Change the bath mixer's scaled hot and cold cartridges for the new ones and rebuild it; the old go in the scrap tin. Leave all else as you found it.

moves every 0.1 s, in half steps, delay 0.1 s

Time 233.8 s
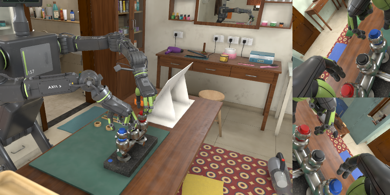C523 R481613442500600500600500505055t515511624i524581626m506581626r490542557l478541552e382569425 L502611481496600500450498587056t514490624i523420625m506420625r490458558l478459552e463556572

R430444506500506500500i500504500m500506500r500501505l501498505 L461450563500494500500r500503504e499466568
R413458506500506500500i500499500r500499505l501498503 L452464579499492498500r500501504l500500503
R404468505501506502500m500499500r500499505l501499503 L450472586499492498500r500500502l500500502
R404468505501508502500m500499500l500500502 L450472586502494499500r500500502
R406468504501508502500 L449472584502494499500t500499500r500500502
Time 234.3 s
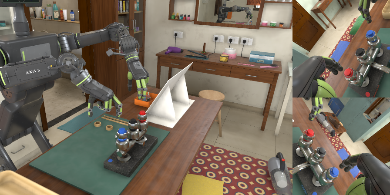C523 R462600443501600500600499500085t515497624i524596625m506597625r490540565l479539558e366563416 L492598498498600499445500584084t515503624i523404625m506404625r490460564l478460558e462546593

R408468505501508502500 L449474584502492499500e476486581
R406468504501506502500 L449474584502492499500e472488580
R408470505501506502500 L453474581500492500500e470496575
R421474505501506502500 L457476571500494500500l501501501
R437480503501504502500 L467482556502496499500
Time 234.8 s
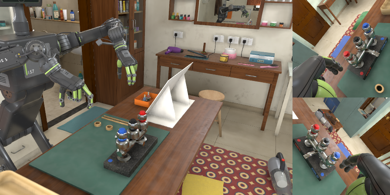C523 R437591444501600500600499492085t515497624i524596625m506596625r490540566l478539559e346560410 L479591520500600499439501580083t515502624i523404625m506404625r490460566l478460559e454544616

R467488501 L482490532
hold
L500500500501500502500
hold
R496498501
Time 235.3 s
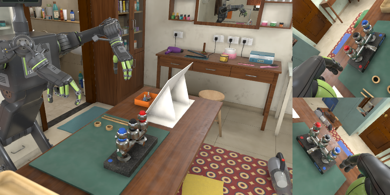C523 R429589444500600500600500491085t515497624i524596625m506596625r490540566l478539559e340559409 L474588528500600500438500578083t515502624i523404625m506404625r490460566l479461560e451544623

hold
R494496502
R494496502 L496498501
R496498501500502500500
hold
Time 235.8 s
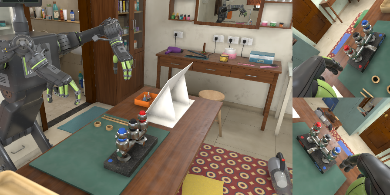C523 R428588444500600500600500491085t515497624i524596625m506596625r490540566l478539559e340559409 L474588528500600500438500578083t515502624i523404625m506404625r490460566l479461560e451544623

hold
hold
hold
hold
hold
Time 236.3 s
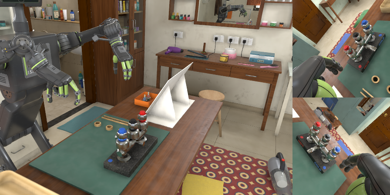C523 R428589444500600500599500490085t515497624i524596625m506596625r490540566l478539559e340559409 L474588528500600500438500578083t515502624i523404625m506404625r490460566l479461560e451544623

hold
hold
hold
hold
hold
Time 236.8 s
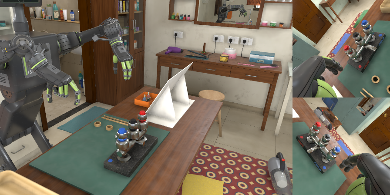C523 R428589444500600500599500490085t515497624i524596625m506596625r490540566l478539559e340559409 L474588528500600500438500578083t515502624i523404625m506404625r490460566l479461560e451544623

done
